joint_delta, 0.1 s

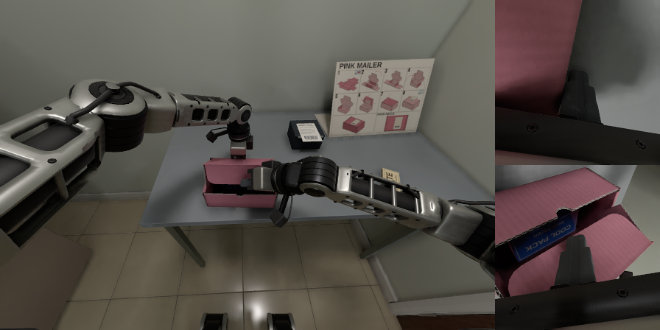R joints 43 40 -68 124 40 -53 68, 396 5 122, 40 64 -66, -31 77 56, 0. L joints 86 0 -119 48 107 -66 -46, 545 28 44, 0 0 -100, 100 -2 0, 0. Torso joints 463. Base. Head 0 49. Camera 118 0 513, 66 0 -75, 0 -100 0

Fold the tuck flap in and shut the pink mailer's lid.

R490500497499487503503500 L474488501468494506485501 B500500500
